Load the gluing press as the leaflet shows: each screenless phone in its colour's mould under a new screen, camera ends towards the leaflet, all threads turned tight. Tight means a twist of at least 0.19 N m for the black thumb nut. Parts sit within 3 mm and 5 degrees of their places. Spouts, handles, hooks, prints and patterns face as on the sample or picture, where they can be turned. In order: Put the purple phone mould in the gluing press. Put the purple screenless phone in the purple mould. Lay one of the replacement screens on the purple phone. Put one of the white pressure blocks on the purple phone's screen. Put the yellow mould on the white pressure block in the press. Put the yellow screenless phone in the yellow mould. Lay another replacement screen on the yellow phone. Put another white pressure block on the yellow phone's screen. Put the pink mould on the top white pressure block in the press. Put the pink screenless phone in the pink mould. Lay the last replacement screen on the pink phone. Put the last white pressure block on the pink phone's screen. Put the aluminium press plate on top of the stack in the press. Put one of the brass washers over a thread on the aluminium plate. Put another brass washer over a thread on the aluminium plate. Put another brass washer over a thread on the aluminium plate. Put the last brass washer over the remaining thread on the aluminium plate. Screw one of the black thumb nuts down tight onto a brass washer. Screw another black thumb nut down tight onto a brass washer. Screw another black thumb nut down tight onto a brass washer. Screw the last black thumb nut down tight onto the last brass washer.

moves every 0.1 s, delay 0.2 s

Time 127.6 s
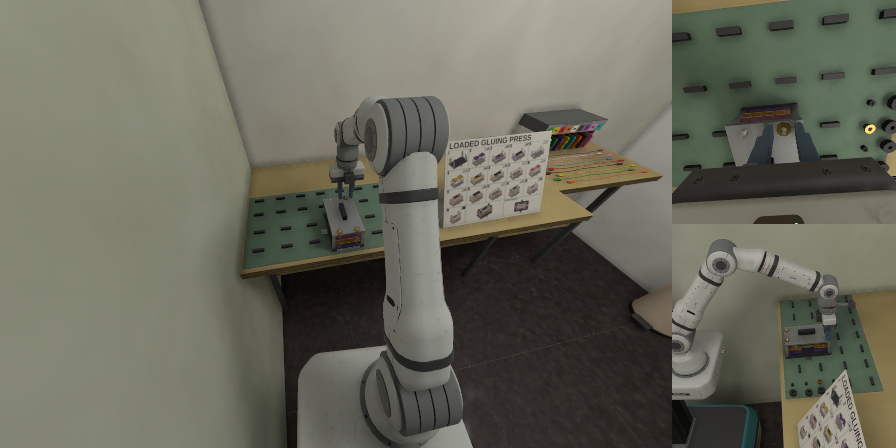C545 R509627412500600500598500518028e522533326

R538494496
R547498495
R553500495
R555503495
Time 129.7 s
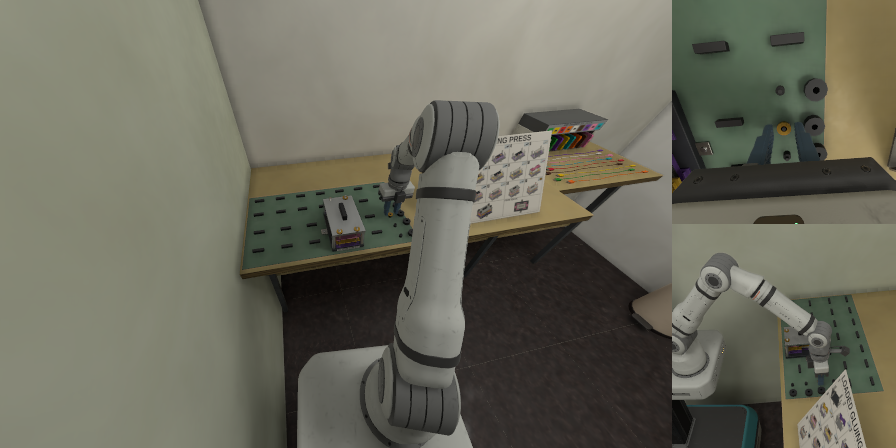C545 R552647407500600500598500518028e541536330

hold
hold
R500500499500500500485
hold
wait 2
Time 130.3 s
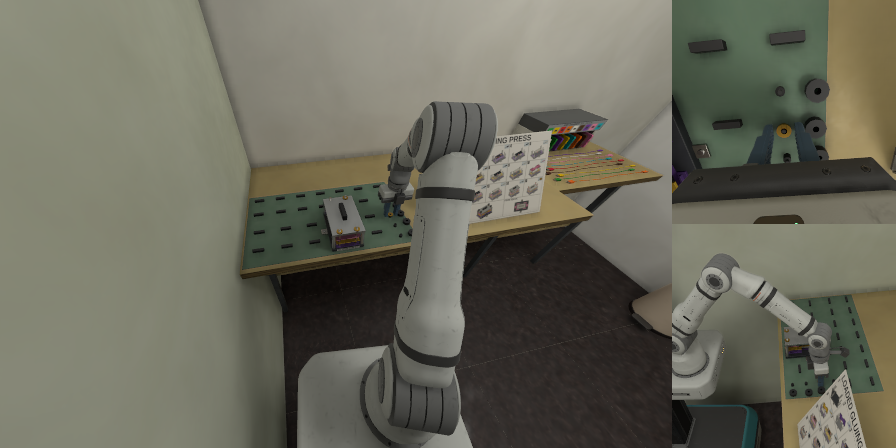C545 R552648407500600500598500518024e541537330

hold
hold
R500494500
R499485500
R495473500
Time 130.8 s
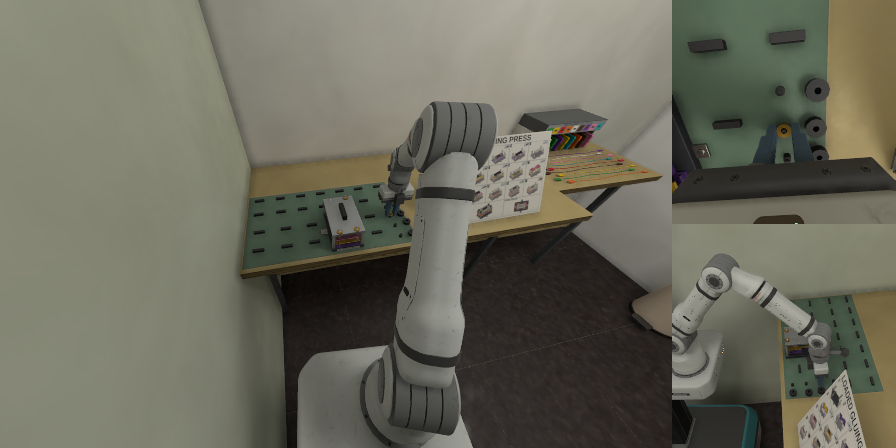C545 R552647407500600500598500518019e541536330

R488461500
R477456501
R464459501
R454469501
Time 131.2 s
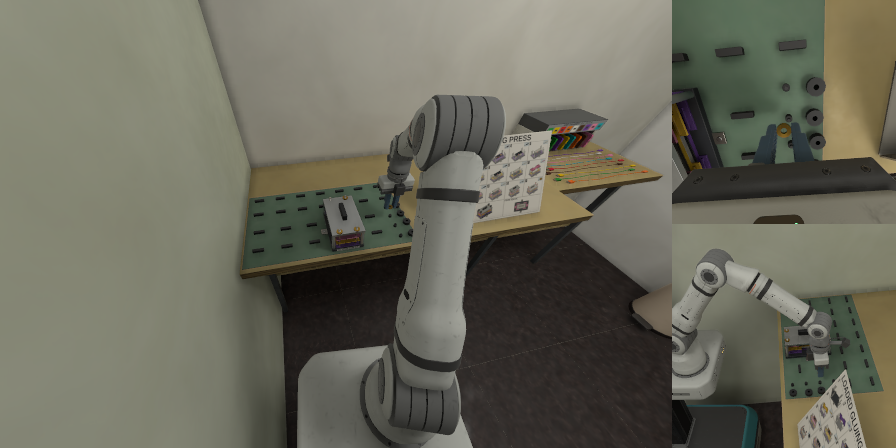C545 R547633407500600500598500518019e538532325

R447479501
R444489501
R442495502
R446499502
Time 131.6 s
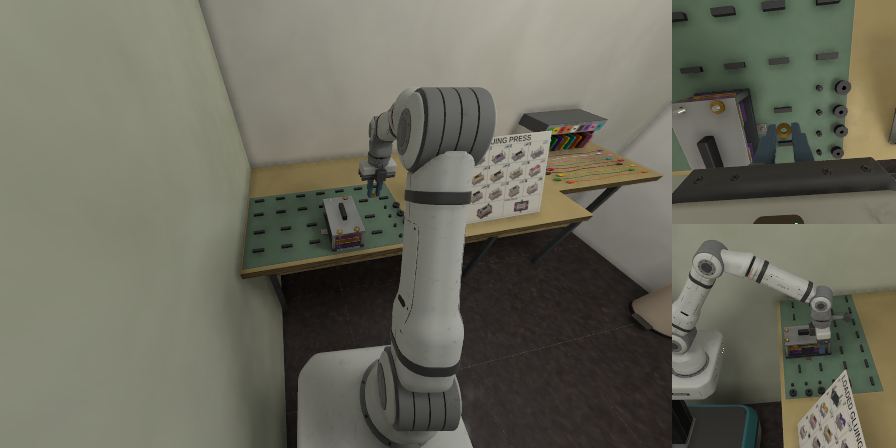C545 R527624408501600500598499518019e530530322

R452501501
R458501501
R460502501
R465503501
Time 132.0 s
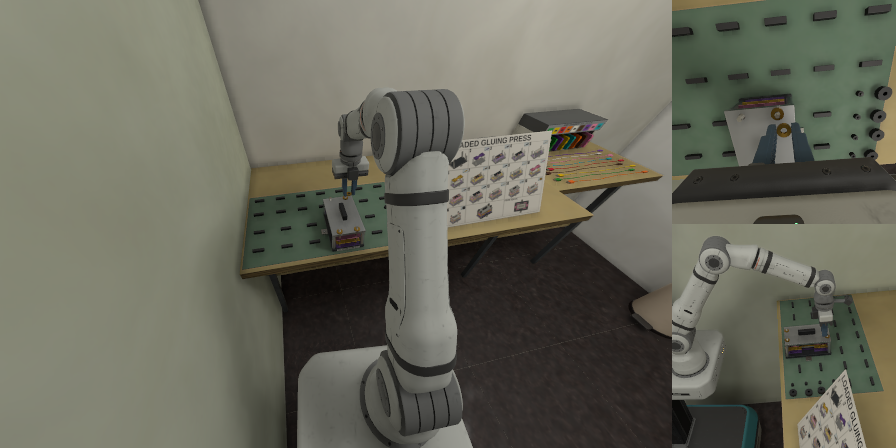C545 R507623409500600500598500518019e522531323

R472505500
R482506500
R491504500
hold
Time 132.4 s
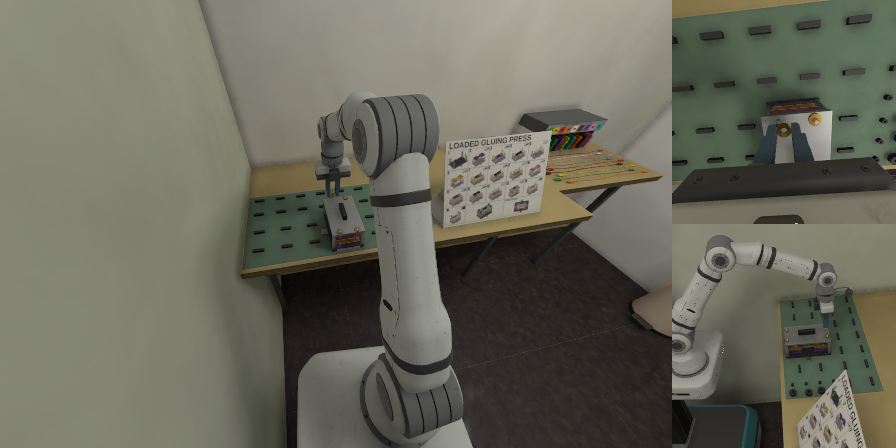C545 R495626409500600500598500518019e517533325

hold
hold
R501502500
R501505499
R501507499
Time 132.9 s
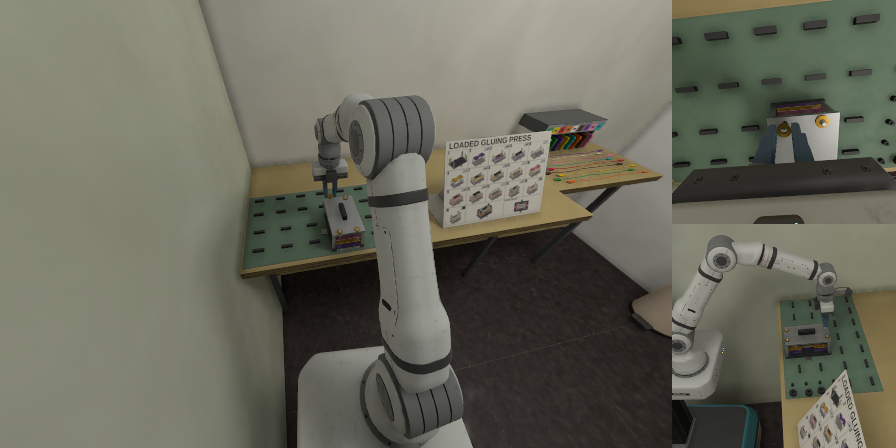C545 R495626409500600500598500518019e517533325

R500508499
R500508500500499500500
R500507500
R500504500
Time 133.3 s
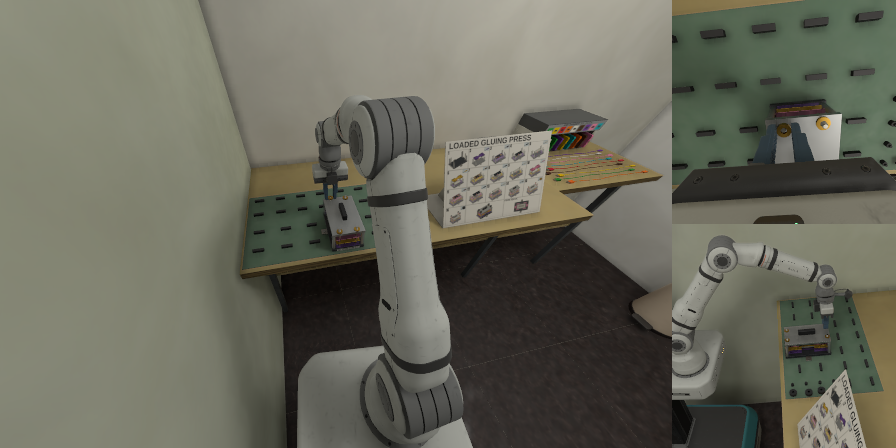C545 R495629409500600500598500518019e516534326

hold
hold
R500499500500500500510
R500499500500500500509
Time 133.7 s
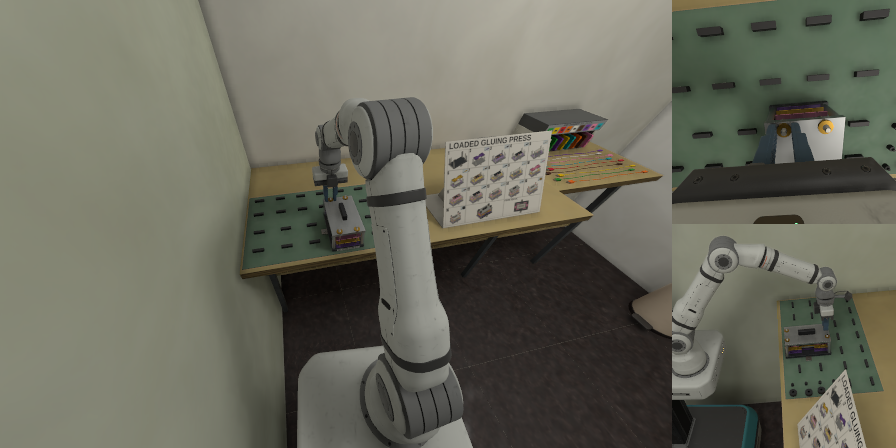C545 R495630409500600500598500519019e516534326

hold
hold
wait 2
R501492499500500500510
R504484498
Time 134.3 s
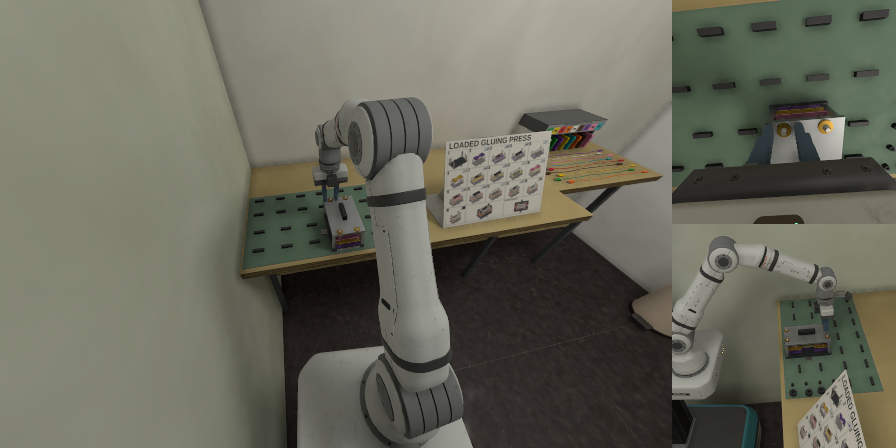C545 R495630409500600500598500519028e516534326

R516479494500497500500
R530481490500493500500
R539487487500488500500
R542492486500484500500
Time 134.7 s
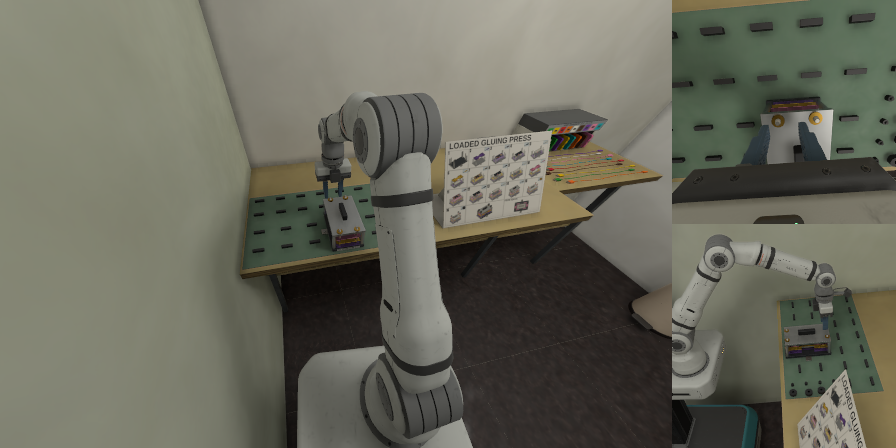C545 R501623407500600500597500523038e520531322

R542497486500482500500
R542498486500482499500
R542499485500482499500
R542499485500482500500
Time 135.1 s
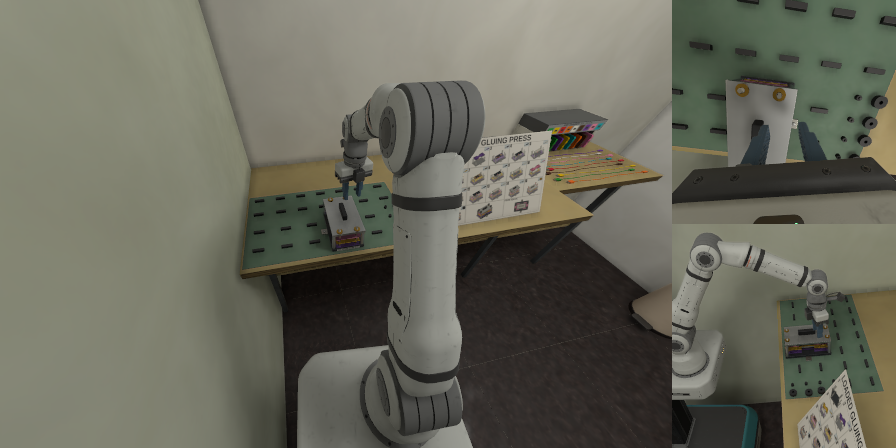C545 R518621401500600500589500545038e526526315

R543500486500481500500
R542501486500481499500
R542503486500482499500
R542504486500482500500
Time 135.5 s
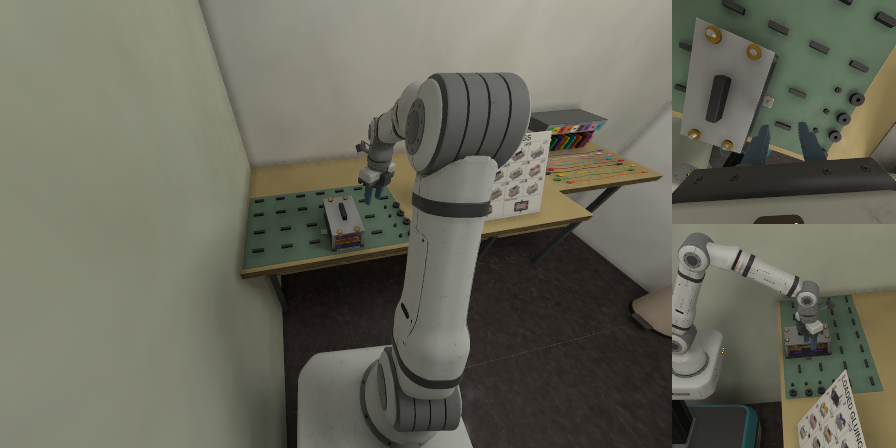C545 R535621395500600500574500567038e533523310

R543506486500482500500
R542510485500481499500
R542516486500481499500
R540523486499483499500
